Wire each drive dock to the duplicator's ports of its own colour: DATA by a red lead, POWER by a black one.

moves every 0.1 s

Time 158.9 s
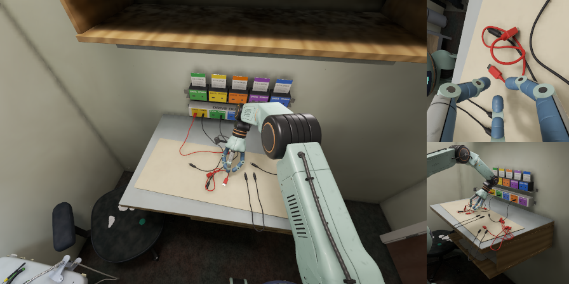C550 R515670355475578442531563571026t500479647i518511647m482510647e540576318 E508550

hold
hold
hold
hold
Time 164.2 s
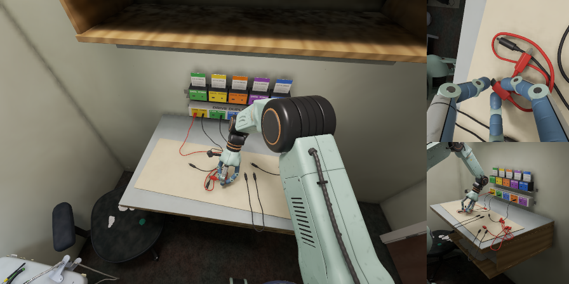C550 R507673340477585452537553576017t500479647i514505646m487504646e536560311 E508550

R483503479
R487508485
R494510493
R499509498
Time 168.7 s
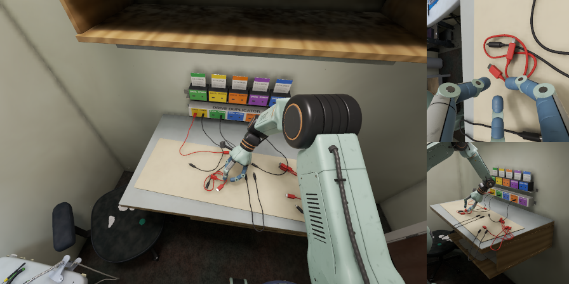C550 R512670345453577458558563552026t500479646i518510646m482510646e546558311 E508550

hold
R499500499505500494500
R498499499511501488500
R498498498513501486500
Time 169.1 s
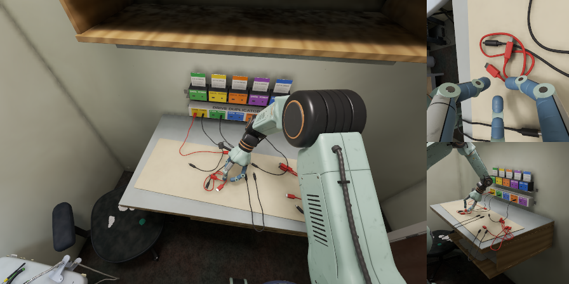C550 R512670344460584464563554556026t500479646i518510646m482510646e544553308 E508550

R498499498513500486500
R498499499513500486500
R497499498512501486500
R493500495510501489500
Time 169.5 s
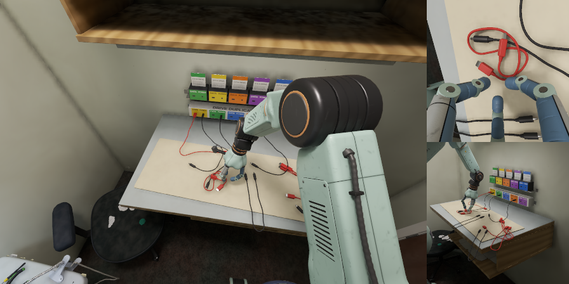C550 R512670344479596481572528563026t500479646i518510646m482510646e538544301 E508550

R490501492507500493500
R493501494503500496500
hold
hold
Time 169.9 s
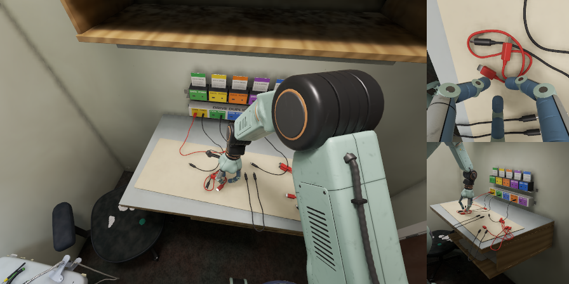C550 R510670342486598487574519564026t500479646i518510646m482510646e534541299 E508550

hold
hold
R496504495496499505500
R491508491492499509500
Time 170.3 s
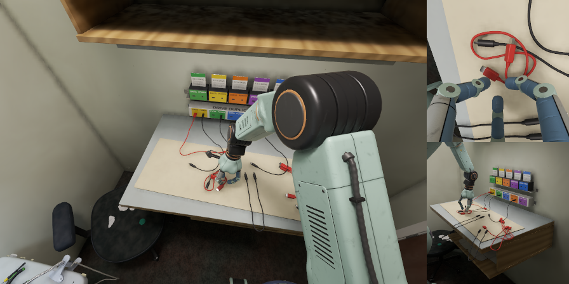C550 R508671341481597484573525564026t500479646i518510646m482510646e535542300 E508550

R490510491491499510500
R491509491493499508500
R494509493496499505500
R496510495
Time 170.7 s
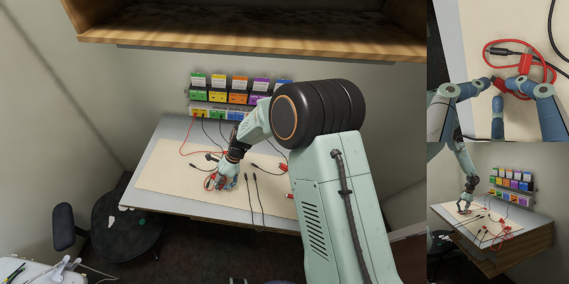C550 R504675337472593475569538562026t500479646i518510646m482510646e535547303 E508550

R498509498
R499508499
R500507500
R500506500
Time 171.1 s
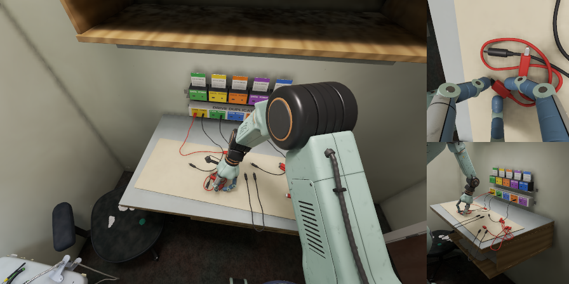C550 R504678337472593475569538562025t500479646i518509646m482509646e535549305 E508550

R500505500i501501501
Ri501502501m500502501
Ri501503502m499503502
Ri502504502
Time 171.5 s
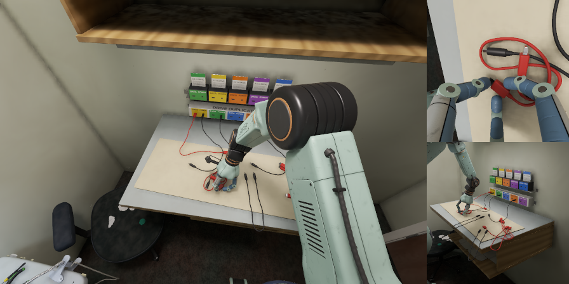C550 R504678337472593475569537562024t500479646i517508646m482508645e535549305 E508550

Ri489496501m511496501
Ri480491489m520491490
hold
Ri485497490m515497490
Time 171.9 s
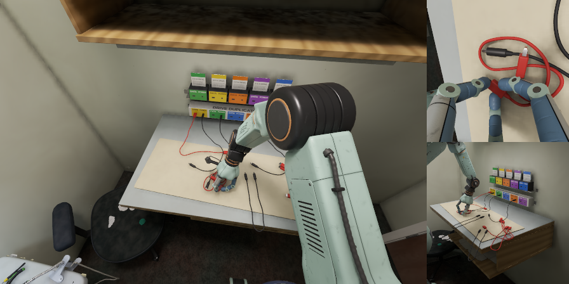C550 R504679337472593475569537562016t500478647i513502644m486502644e535549305 E508550

Rt500501500i485500492m515501492
Rt500502500i486500493
Rm516500493
hold
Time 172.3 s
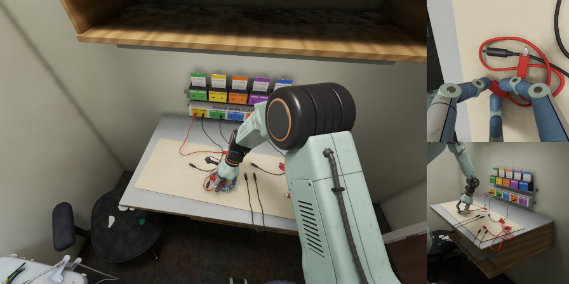C550 R504679337472593475569538562016t500479647i513503644m486504644e535550305 E508550

hold
hold
R500499500
R500496500
R500493500
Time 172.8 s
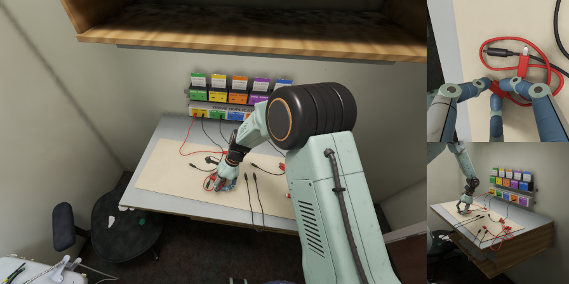C550 R504679337472593475569538562016t500480647i513504644m487504644e535549305 E508550

R500491500
R500490500
R500490500
R500494500
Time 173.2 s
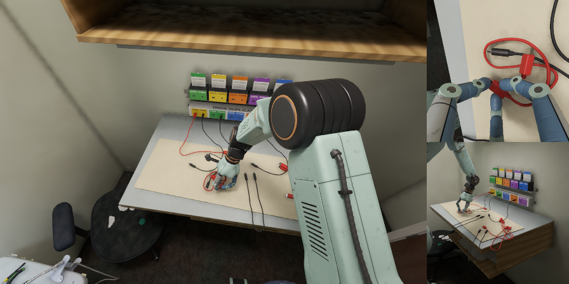C550 R504674337472593475569538562016t500480647i513504644m487505644e535546303 E508550

hold
hold
hold
hold
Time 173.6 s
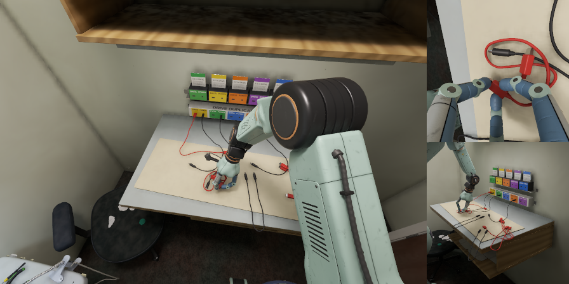C550 R504674337472593475569538562016t500480647i513504644m487505644e535546303 E508550

R495498491500501500500
R490498482
R490502483500501500500
R493508488
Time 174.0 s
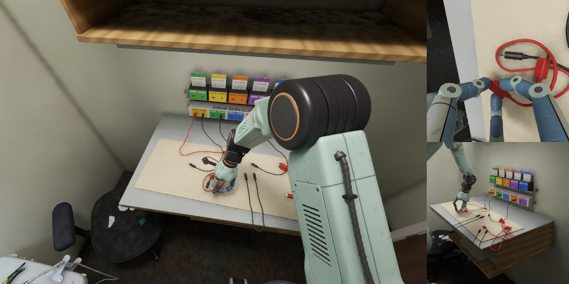C550 R501674332472593476570537561016t500480647i513504644m487505644e533544301 E508550

R497510494
R499509498
R500507500
R500505500
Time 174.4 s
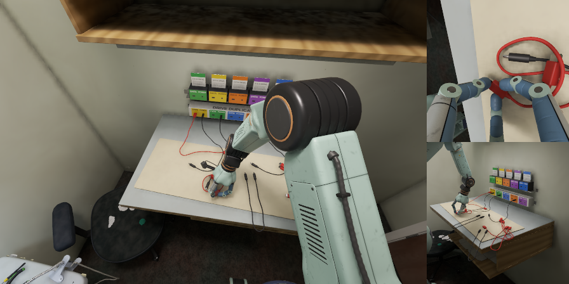C550 R500678330472593475570538561016t500480647i513504644m487505644e532546302 E508550

hold
hold
hold
Rt500499500i488497494m513496494
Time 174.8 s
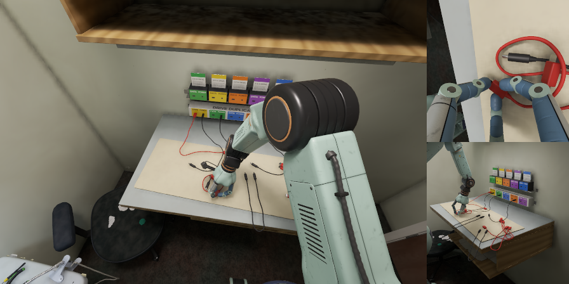C550 R500678330472593475570538561016t500480647i513504644m487505644e532546302 E508550

Ri494499498m506499498
Ri500501500m500501500
Rt500498500i502502500m498502500
Rt500496500i503503500m497503500
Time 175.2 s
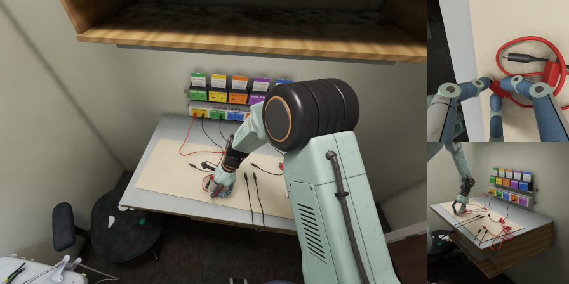C550 R500678330472593475570538561020t500478647i515504644m485505644e532546302 E508550

Rt500495500i506506501m494505501
Ri507507502m494506502
Rm495505502
hold
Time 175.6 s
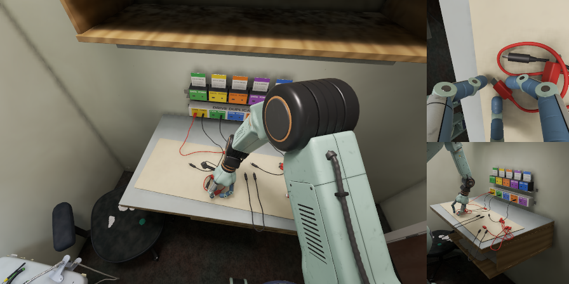C550 R500678330472593475570538561032t500474647i520510645m480510645e532546302 E508550

Ri502503501m497504501
Ri503503502m496504502
Ri503504502m496504502
Rm496505502
R500500500i503504502m495505502
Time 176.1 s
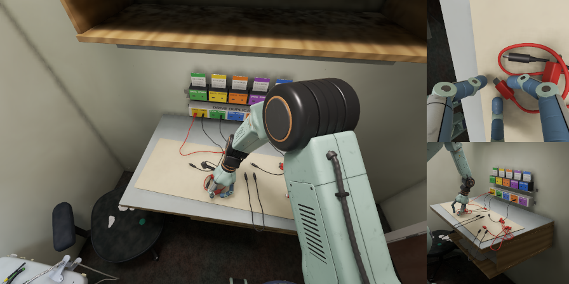C550 R500678330472593475570538561034t500473647i521511646m479512646e532546302 E508550

Ri504505502
R500499501m495505501
R500498501
R500494500
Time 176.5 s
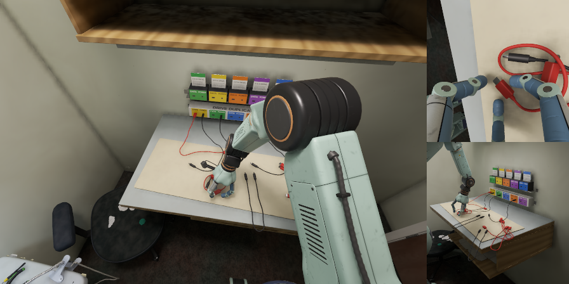C550 R500677330472593475570538561041t500473647i524515648m475516647e532546302 E508550

R500490500i502502500m500500501
R500492500i499499499m502498500
R500497500i498497499m503497499
R500499500
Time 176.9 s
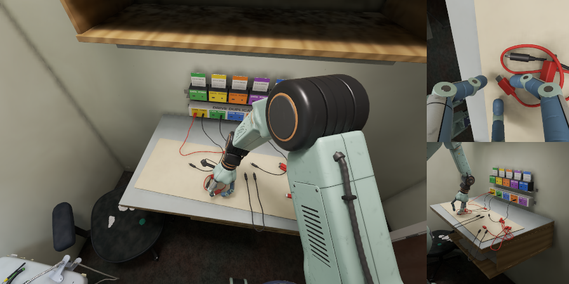C550 R500674330472593475570538561038t500473647i524514647m476514647e533544301 E508550

hold
R500500500500501500500t500503500i497498500m502498500
R504499502498503503500t500505500i495497500m504497500
R509498505495506507500
R512497507493508509500t500505498i494496497m506497498
